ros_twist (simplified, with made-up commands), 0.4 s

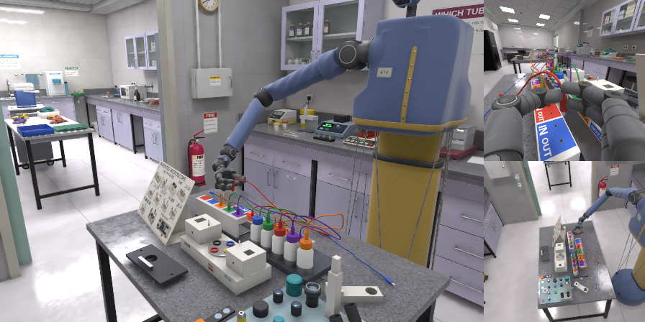R 650 -496 179, 51 86 -5, 86 -51 -3, 1, tips 0 -15 158, 15 4 160, -15 14 161. Base. Camera 1669 499 690, -71 -65 -27, -68 74 -1

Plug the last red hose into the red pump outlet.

twist: {linear: {x: 0.016, y: 0.067, z: -0.053}, angular: {x: 0.01, y: 0.01, z: -0.79}}
gripper: {position: 0.000}
thumb: {thumb_x: 0.000, thumb_y: 0.000, thumb_z: 0.000}
index: {index_x: 0.000, index_y: 0.000, index_z: 0.000}
middle: {middle_x: 0.000, middle_y: 0.000, middle_z: 0.000}
cmd_vel: {linear: {x: 0.000, y: 0.000}, angular: {z: 0.000}}
